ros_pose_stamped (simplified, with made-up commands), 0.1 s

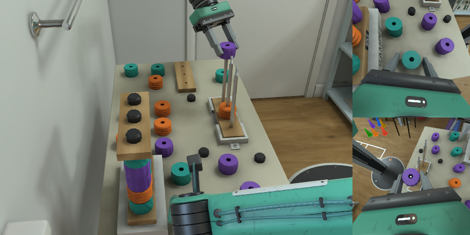R 547 5 202, -43 57 -70, 80 60 -1, 46. L 616 397 23, -10 -70 -70, -99 14 0, 64. Base. Camera 645 881 616, 4 -80 -59, -100 -4 -2
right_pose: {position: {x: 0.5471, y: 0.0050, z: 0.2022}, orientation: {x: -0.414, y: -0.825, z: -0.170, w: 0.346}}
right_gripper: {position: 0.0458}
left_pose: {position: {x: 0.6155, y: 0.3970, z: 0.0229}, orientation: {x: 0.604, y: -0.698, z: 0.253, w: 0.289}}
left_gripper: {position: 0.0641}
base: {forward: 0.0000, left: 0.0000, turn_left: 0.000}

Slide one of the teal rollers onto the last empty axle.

right_pose: {position: {x: 0.5469, y: 0.0052, z: 0.2014}, orientation: {x: -0.414, y: -0.825, z: -0.171, w: 0.346}}
right_gripper: {position: 0.0363}
left_pose: {position: {x: 0.6150, y: 0.3970, z: 0.0225}, orientation: {x: 0.604, y: -0.698, z: 0.253, w: 0.289}}
base: {forward: -0.0001, left: 0.0000, turn_left: 0.000}
